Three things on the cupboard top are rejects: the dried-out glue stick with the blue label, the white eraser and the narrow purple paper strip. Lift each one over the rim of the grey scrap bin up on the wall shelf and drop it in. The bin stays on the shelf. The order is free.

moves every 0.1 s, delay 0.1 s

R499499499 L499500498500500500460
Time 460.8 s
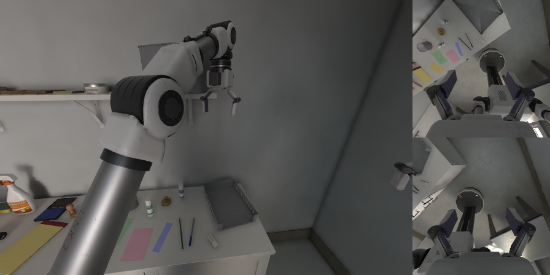C521 R617554306500600500586500449096e577502237 L510524369500600500586500449096e475509310

L498504499500498501460
L497512501500494503460
L495521503501490506465
L493528505501487508500
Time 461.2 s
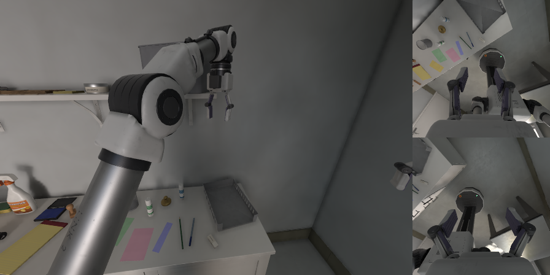C521 R617554306500600500586500449096e577502238 L509527370497600500589502454050e475508309

L491534505502484509500
L489539506503482510500
L486542506505482510500
L485544506506482510500
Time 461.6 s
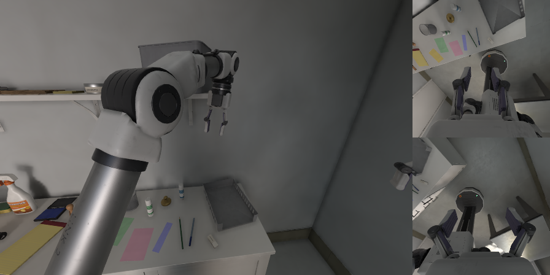C521 R617554306500600500586500449096e577502238 L506540372486599500595513472043e474507306

L483546505506482509500
L481548505506482508500
L478552505506481507500
L476553506506481505500
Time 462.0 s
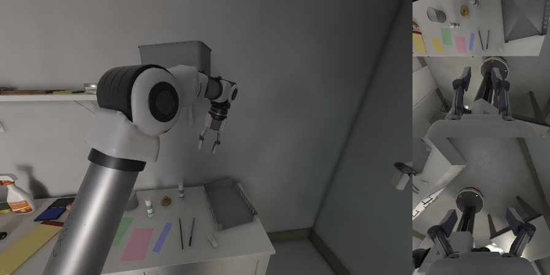C521 R617554306500600500586500449096e577502238 L499561375472596502596528501043e474506305

L474553505505481504500
L472554505505481502500
L471554504504481501500
L472552503504482500500
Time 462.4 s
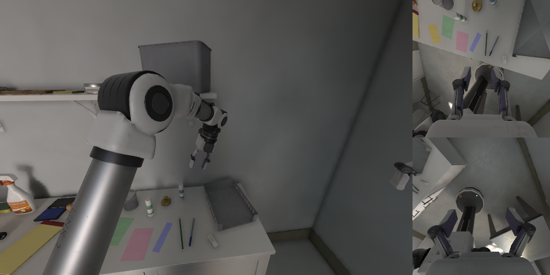C521 R617554306500600500586500449096e577502238 L488583378467594500590532528043e470508310

L472552502504482499500
L471553501504482498500
L470553499504483498500
L470552498505483498500
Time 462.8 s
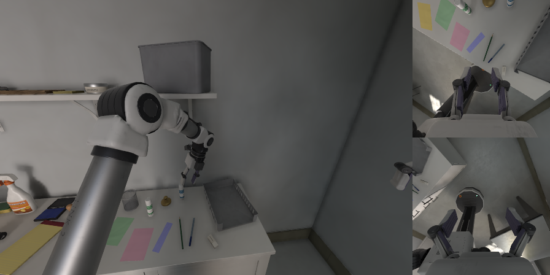C521 R617554306500600500586500449096e577502238 L479602379468595497582529549043e462512320

L471552497505483497500
R500500498 L471552496505483496500
L472552494505483495500
L472553493505483494500
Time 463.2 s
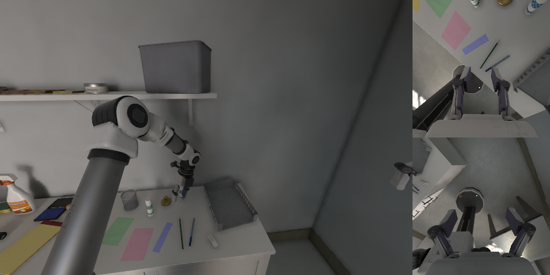C521 R617554306500600500586500449096e577502237 L467624378473596495569523569043e450520330

L472553491505482493500
L472553489505482492500
L472552487504481492500
L473551487504482492500
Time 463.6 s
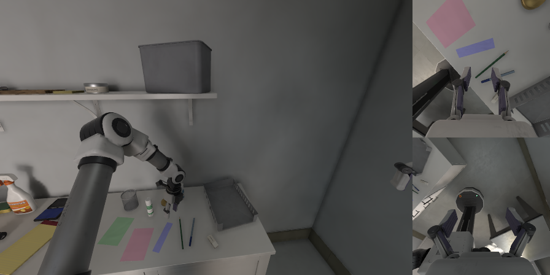C521 R617554306500600500586500449096e577502237 L454648374485599496549511586043e432531338

L477545488504483493500
L481539488504485493500
L486531490503487494500
L490523493502491495500
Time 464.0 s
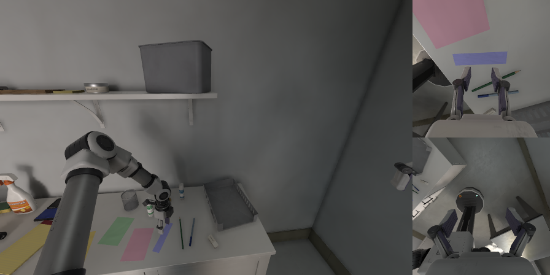C521 R617554306500600500586500449096e577502237 L446667370496600498529503596043e415546341

L494513496502494497500
L497505498
L499500498
hold
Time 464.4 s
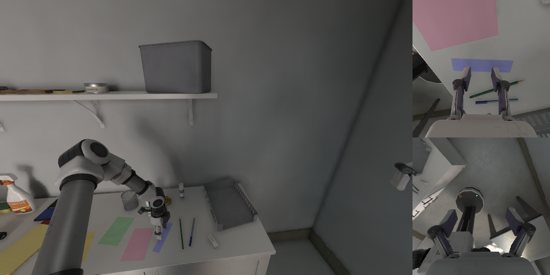C521 R617554306500600500586500449096e578502237 L444672369500600500522500598043e408552341

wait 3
L500498498
hold
hold
L500498498
L500499498
L501502498
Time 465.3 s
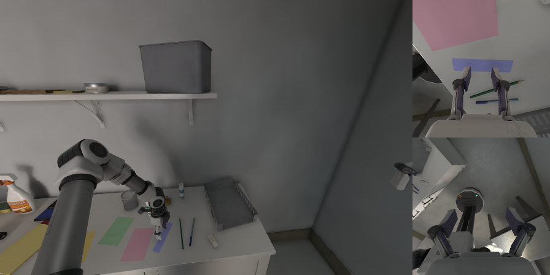C521 R617554306500600500586500449096e577502237 L444672369500600500522500598043e408552341

L501504499
L501505499
L500505499
L500505499
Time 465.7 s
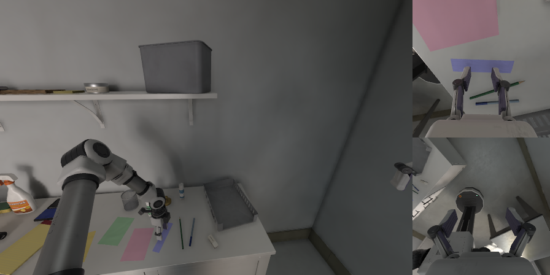C521 R617554306500600500586500449096e577502237 L444673369500600500522500598043e410553342

L501504500
L501504499
L501504499
L500505498
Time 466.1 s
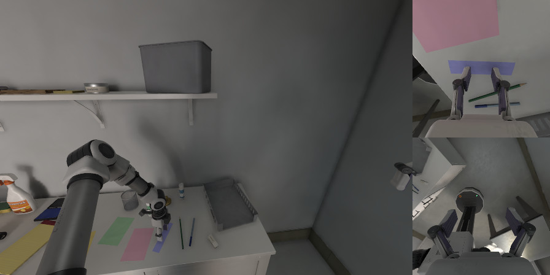C521 R617554306500600500586500449096e577502237 L444676369500600500522500598043e412554343

L500505498
L500505498
L500505499
L500505499
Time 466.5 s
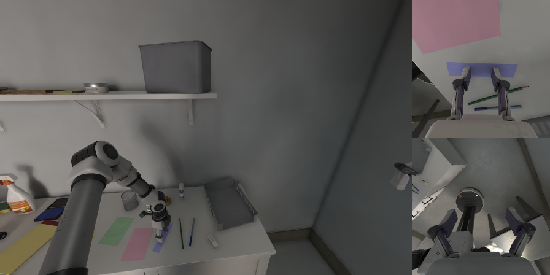C521 R617554306500600500586500449096e577502237 L444678369500600500522500598043e414555345

L500505498
L500499499
hold
L500499499
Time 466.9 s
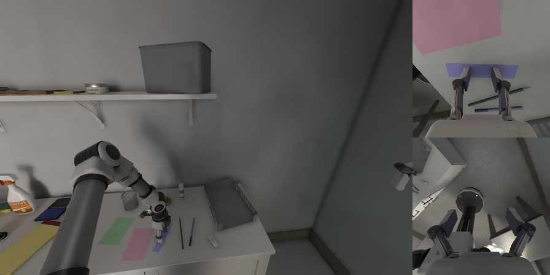C521 R617554306500600500586500449096e577502238 L444679370500600500522500598043e414555346

hold
hold
hold
L500500498
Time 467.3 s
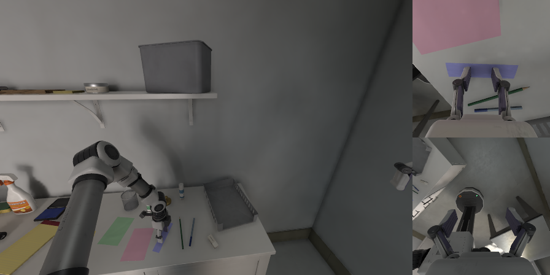C521 R617554306500600500586500449096e577502238 L444679369500600500522500598043e414555345

hold
L500501499
hold
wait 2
L500501499500500500490
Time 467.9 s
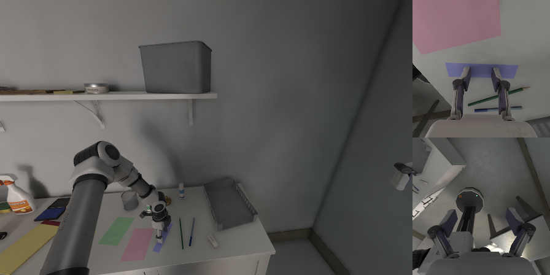C521 R617554306500600500586500449096e577502238 L444679370500600500522500598043e414555345

L500501498500500500490
L500501498500500500490
L500501498500500500490
L500501499500500500490
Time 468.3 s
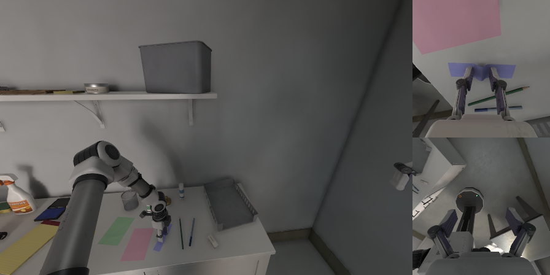C521 R617554306500600500586500449096e577502238 L444678370500600500522500598034e414555345

L500502499500500500490
L499502498500500500490
L499502498500500500491
L500502498500500500493
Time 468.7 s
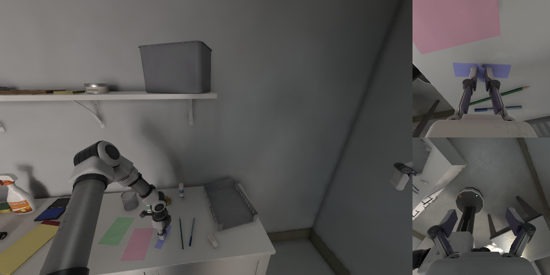C521 R617554306500600500586500449096e577502238 L444678370500600500522500598015e414555345

hold
hold
hold
hold
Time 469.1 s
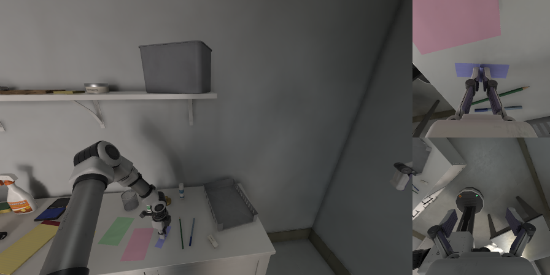C521 R617554306500600500586500449096e577502238 L444678370500600500522500597006e414555345

L500501498500500500495
hold
hold
hold
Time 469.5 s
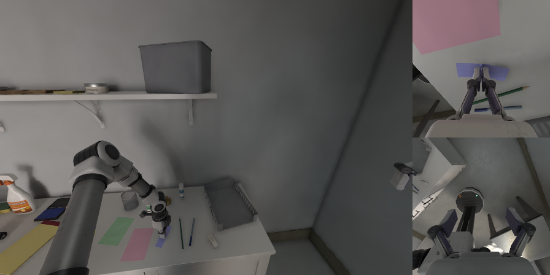C521 R617554306500600500586500449096e577502238 L444679370500600500522500597002e414555345

L499501498
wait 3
R500498499 L500499498
R500493498e502495503 L500494498e505495502
R500486498e502487503 L500487498e505487503
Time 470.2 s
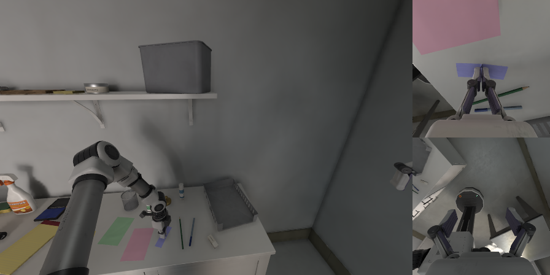C521 R617554306500600500586500449096e577502238 L444678370500600500522500597002e414555345

R501478498e502480503 L500478498e504479502
R501473497e502479504 L500472498e501475500
R501471497e502479504 L500470498e500474499
R500474498e501479504 L500473498e502476500
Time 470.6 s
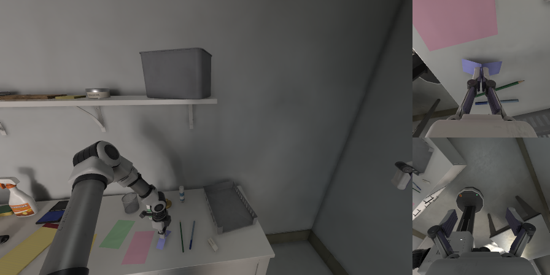C521 R617554306500600500586500449096e577501237 L444679369500600500522500597002e414554344

R500477499e501479504 L500476498e504477502
R500477499e501479504 L500476499e504477502
R500477498e502479503 L500476499e504477502
R500477497e501479503 L500476498e503477501
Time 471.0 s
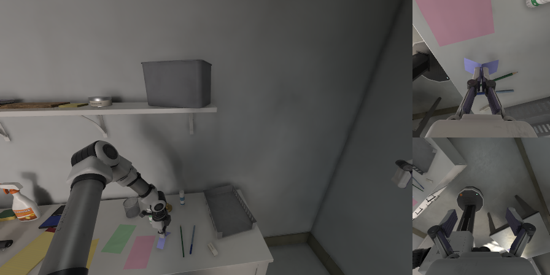C521 R617553306500600500586500449096e577502238 L444678369500600500522500597002e413555344

R500477497e502479503 L500476498e504478502
R501477498e502479504 L500476498e504478502
R501478498e502479504 L500477498e505478502
R501482498e502479503 L500480498e507480504
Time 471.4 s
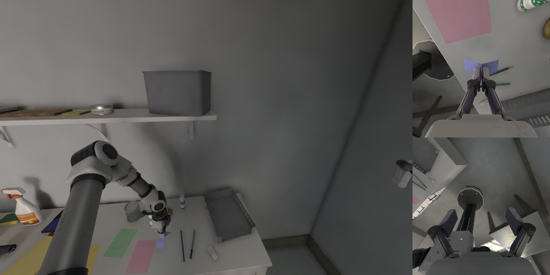C521 R617552306500600500586500449096e577502237 L444677369500600500522500597002e413555344

R500487498e501483503 L500486498e508485504
hold
hold
hold
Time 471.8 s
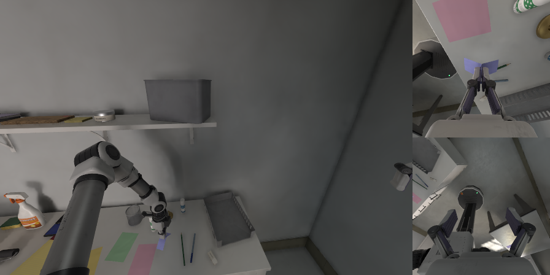C521 R617555306500600500586500449096e577502237 L444679369500600500522500597002e414556345

hold
hold
L505487500500502501500
L509474502499504503500
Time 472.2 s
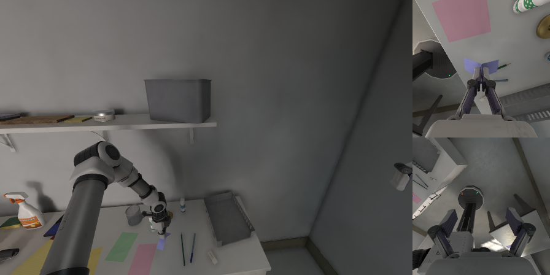C521 R617554306500600500586500449096e577502237 L444679369500600500522500597002e414556345

L514461503499506505500
L517454503499507505500
L519447503499508505500
L519443503499508506500
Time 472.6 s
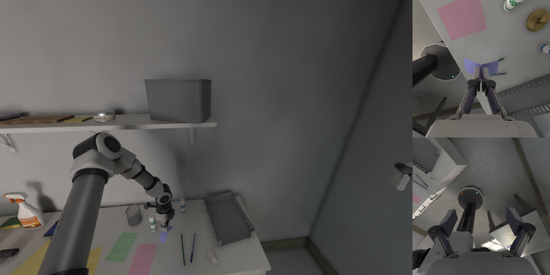C521 R617554306500600500586500449096e577502237 L449666371495600499529502596002e419546342

L518441503499509506500
L518441503500509505500
L518440503500509505500
L517440502501508505500
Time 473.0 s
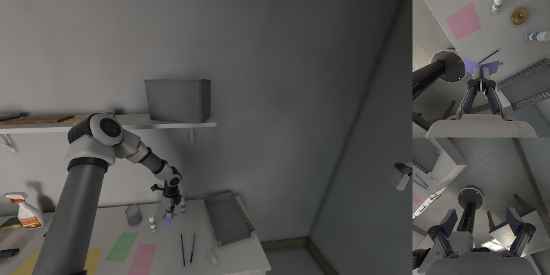C521 R617554306500600500586500449096e577502237 L456644373487599500540505591002e427530335

L517441501501508505500
L517440501501508504500
L517440501502508504500
L517440500502508504500
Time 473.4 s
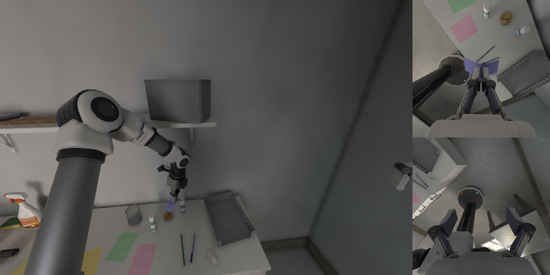C521 R617554306500600500586500449096e577502237 L463620374481598504550507586002e436515324

L517441499502509504500
L517440499502509504500
L517441499503509504500
L517441499503509504500
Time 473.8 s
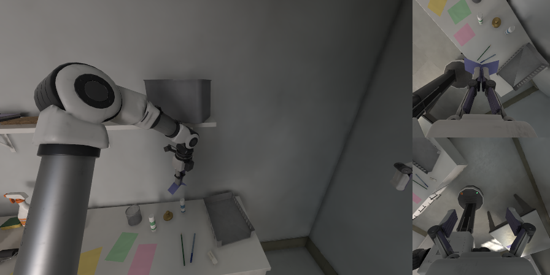C521 R617554306500600500586500449096e577502237 L469596375476597509559507580002e445505311

L517440499503509504500
L517439499503509503500
L517440498504509503500
L517441498504510503500
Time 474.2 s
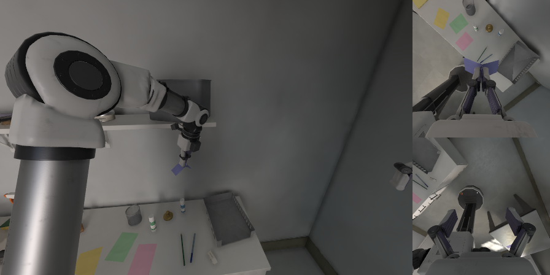C521 R617554306500600500586500449096e577502238 L476573375473595517568507573002e453499299

L517441498505510503500
L517441498505511503500
L517440498506511502500
L516440498507511502500
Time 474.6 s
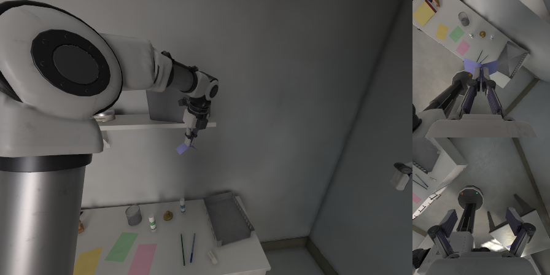C521 R617554306500600500586500449096e577502238 L483550374472592526578506563002e459497291

L516440499508512502500
L515439500509512501500
L514439501511513501500
L512439501512513501500
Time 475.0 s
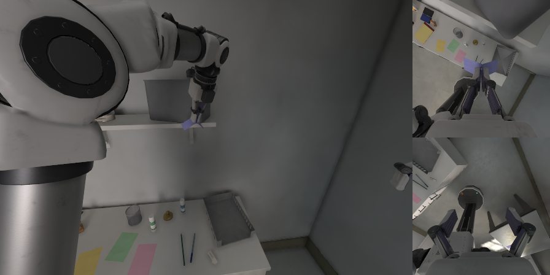C521 R617554306500600500586500449096e577502238 L489529374474589538586503552002e464496286

L510439503513514501500
L508439505514515500500
L504442509515515501500
L499444513516515501500
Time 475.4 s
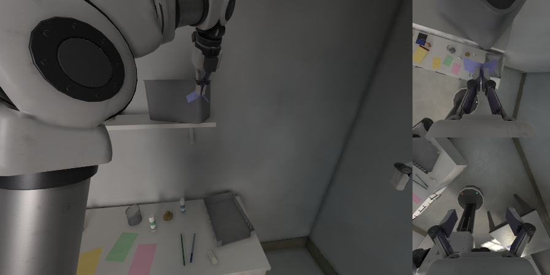C521 R617554306500600500586500449096e577502238 L494502375483580557594496533002e466496285

L492450520516515502500
L485455527516515503500
L478465537515514505500
L471476545513513506500
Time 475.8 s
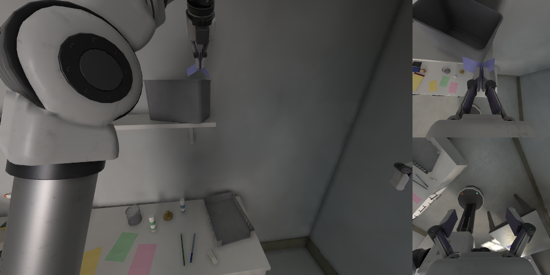C521 R617554306500600500586500449096e577502238 L493482382495567574599494511002e465497291

L468492550510511506500
L467505552507508506500
L467516551505506507500
L469522547503505507500
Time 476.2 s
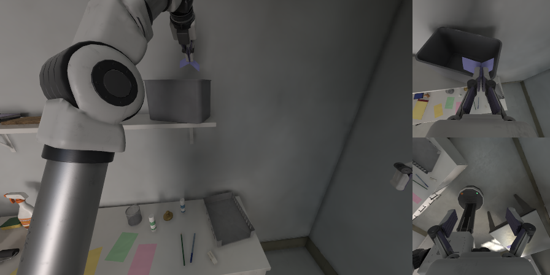C521 R617554306500600500586500449096e577502238 L483476398502557582600501497002e459502304

L473524540501505506500
L477523533500504504500
L482520525500502503500
L487515517500501502500
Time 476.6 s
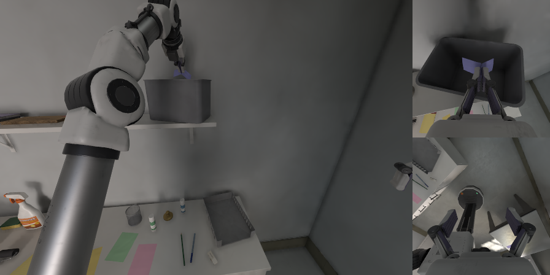C521 R617554306500600500586500449096e577502237 L471486417504556583599509489002e454508314

L493508507500501502500
hold
hold
hold
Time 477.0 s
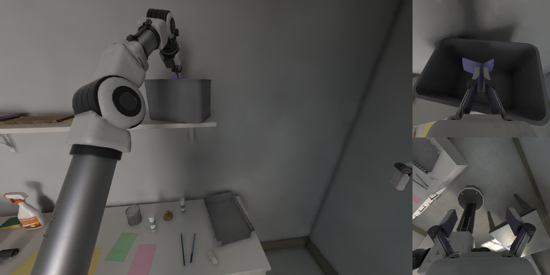C521 R617554306500600500586500449096e577502237 L467490423504556583598512487002e453510318

hold
hold
hold
L500501497
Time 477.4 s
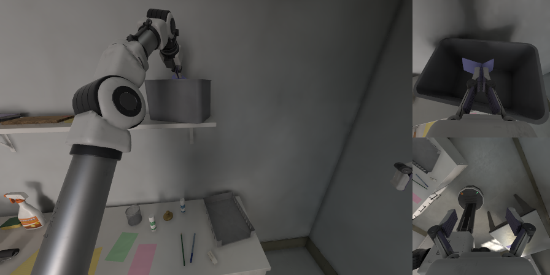C521 R617554306500600500586500449096e577502237 L468490423504556583598512487002e453510318

L500501496
hold
hold
hold
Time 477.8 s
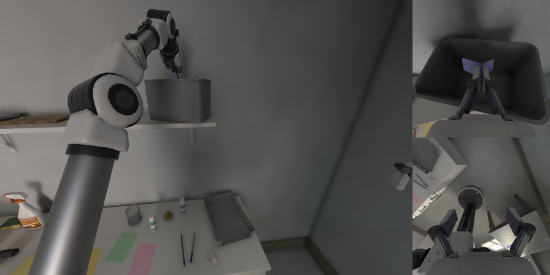C521 R617554306500600500586500449096e577502237 L468490422504556583598512487002e452509317

hold
L500500498501500500540
L500500497501500500540
L500499496500500500540
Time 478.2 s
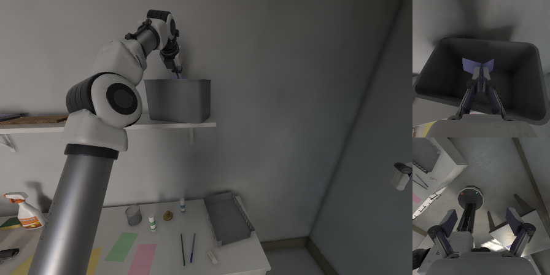C521 R617554306500600500586500449096e577502237 L468490422504556583598512487007e452509316

L500499496500500500540
L501500497500500500536
hold
hold
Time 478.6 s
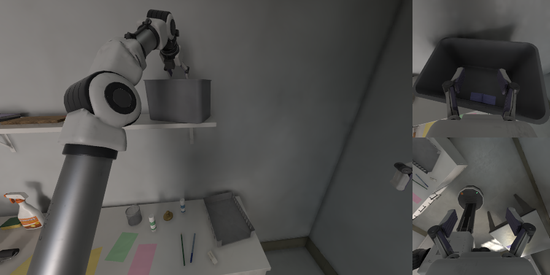C521 R617554306500600500586500449096e577502237 L468490422504556583598512487068e451508316

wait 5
L499499497
hold
L500499497
hold
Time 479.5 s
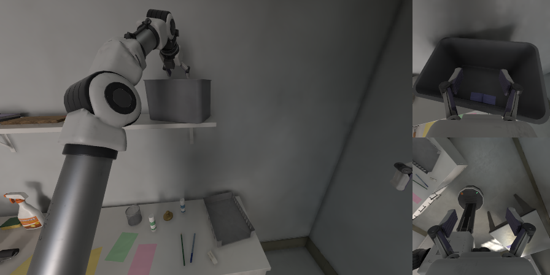C521 R617554306500600500586500449096e577502237 L468490422504556583598512487075e451508316

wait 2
L509494492501500499500
L519489485502501498500
L531484478503501498500
L539482473503501499500
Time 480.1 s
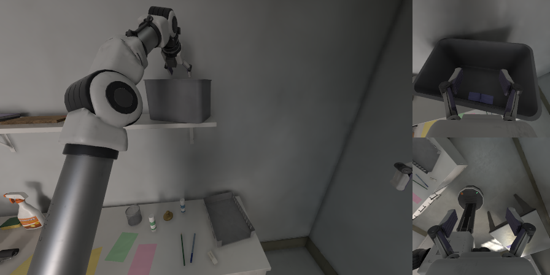C521 R617554306500600500586500449096e577502237 L471488420505555583599511487075e453507314

L546483469503501500500
L549487468503502500500
L551493468502502501500
L550498468501501502500
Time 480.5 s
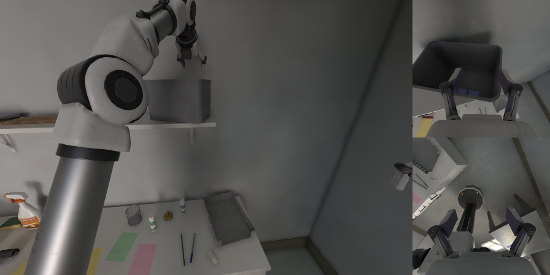C521 R617554306500600500586500449096e577502237 L485483411506552585598511486075e460503306

L549509469499501503500
L546518470498501504500
L540530473496500505500
L534540476494499505500
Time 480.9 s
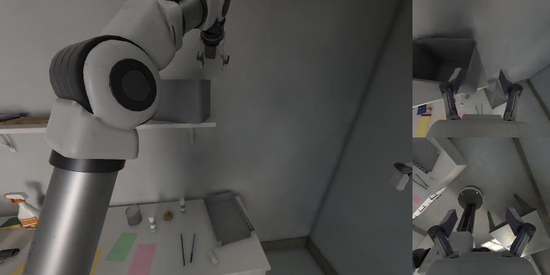C521 R617554306500600500586500449096e577502238 L505484400506551586598514485075e470500295

L525549481491498504500
L517554485490497504500
L508557490490496503500
L503559493490496503500
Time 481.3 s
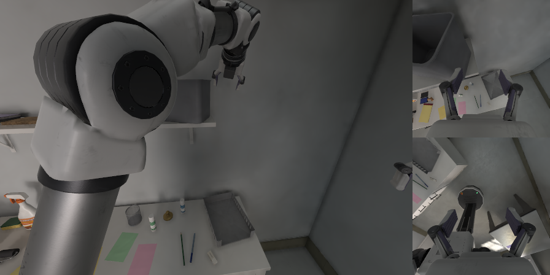C521 R617554306500600500586500449096e576502238 L519503391499560580597520486075e476499287

L498560496489496502500
L495560498489496502500
L492559500490497501500
L490559501490497501500
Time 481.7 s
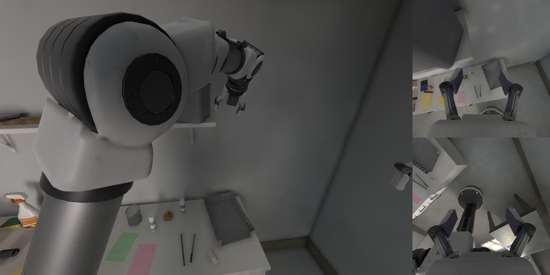C521 R617554306500600500586500449096e576502238 L520527389492570571597522489075e479500286

L488558502491497501500
L487558504491497501500
L485558506491498501500
L484556507492498501500
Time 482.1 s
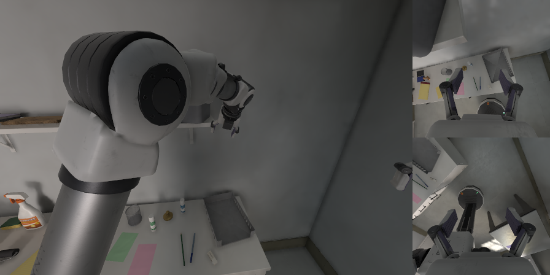C521 R617554306500600500586500449096e576502238 L516551391489578561597522490075e479502290

L484556509492499501500
L484556510493499501500
L483554511493500500500
L482554511493500500500
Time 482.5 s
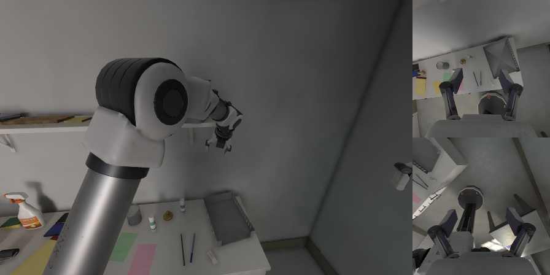C521 R617554306500600500586500449096e576502237 L510574394486584552597522490075e478505301

L481554512493501499500
L480554513493501499500
L479553514493500498500
L478552515493500498500
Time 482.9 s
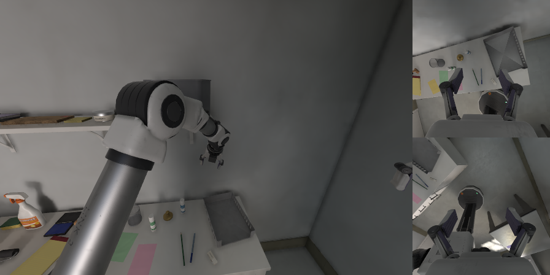C521 R617554306500600500586500449096e576502237 L503596400488589544597520487075e474512314

L477550517494500497500
L476550518494499497500
L474547519495498496500
L472546520496498496500
